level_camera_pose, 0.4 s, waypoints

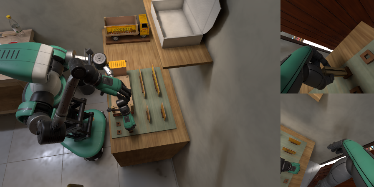R -99 649 372, 0 100 0, 100 0 -1, 96, tips 15 -12 123, 21 106 124, 4 106 125, -13 107 122, -28 104 102. L -48 1162 395, 26 97 4, -15 0 99, 7, tips 15 -29 124, 16 -59 126, 6 -44 67, -10 -40 59, -21 -40 53. Base. Camera 1275, 2 87 50, 100 -2 0
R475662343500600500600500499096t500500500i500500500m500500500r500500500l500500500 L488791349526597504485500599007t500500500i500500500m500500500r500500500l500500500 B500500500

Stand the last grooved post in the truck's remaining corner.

L488769349525597507472500596000t501487497i502512496m500500496r499498498l500499499
